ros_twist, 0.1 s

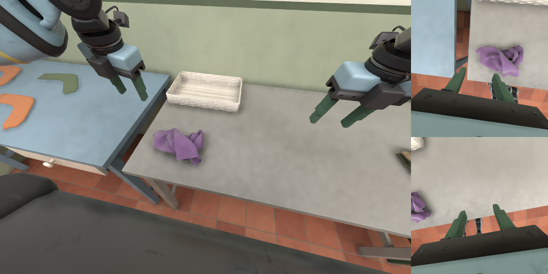R 486 -228 248, 9 0 -100, 0 -100 0, 60. L 479 282 255, 15 8 -99, -13 -99 -10, 60. Base. Head 12 52. Camera 197 15 477, 60 13 -79, 21 -98 0

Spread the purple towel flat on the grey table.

right_twist: {linear: {x: 0.000, y: 0.000, z: 0.000}, angular: {x: 0.00, y: 0.00, z: 0.00}}
right_gripper: {position: 0.060}
left_twist: {linear: {x: -0.019, y: -0.078, z: -0.010}, angular: {x: 0.35, y: -0.19, z: -0.54}}
left_gripper: {position: 0.060}
cmd_vel: {linear: {x: 0.000, y: 0.000}, angular: {z: 0.00}}
head: {pan: 0.00, tilt: 0.00}
